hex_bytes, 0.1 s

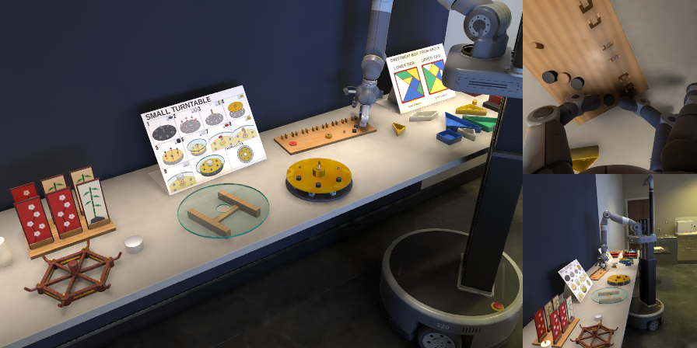R 404 953 1949, -10 99 6, 12 -5 99, 28, tips 0 -27 157, 30 124 157, 0 24 160, -30 123 159. Base. Camera 972, -2 53 85, 100 4 0

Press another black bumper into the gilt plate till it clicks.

800800800800800800D16800800800800800800800800800800800800800800800
